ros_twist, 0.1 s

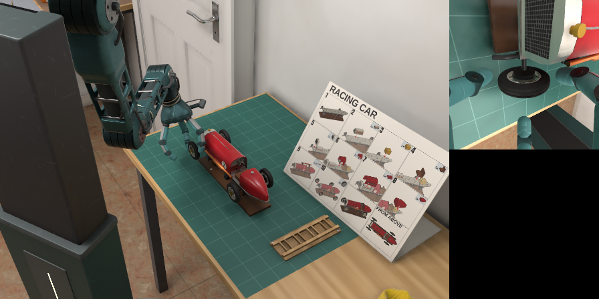R 396 15 66, -29 -45 -85, -80 -37 47, 80, tips 0 -50 152, 43 25 153, -39 23 152. Base. Camera -577 -641 997, 69 37 -62, 47 -88 -2

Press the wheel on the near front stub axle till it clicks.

twist: {linear: {x: -0.063, y: 0.035, z: 0.000}, angular: {x: 0.00, y: 0.00, z: 0.00}}
gripper: {position: 0.080}
thumb: {thumb_x: 0.000, thumb_y: 0.000, thumb_z: 0.000}
index: {index_x: 0.000, index_y: 0.000, index_z: 0.000}
middle: {middle_x: 0.000, middle_y: 0.000, middle_z: 0.000}
cmd_vel: {linear: {x: 0.000, y: 0.000}, angular: {z: 0.00}}
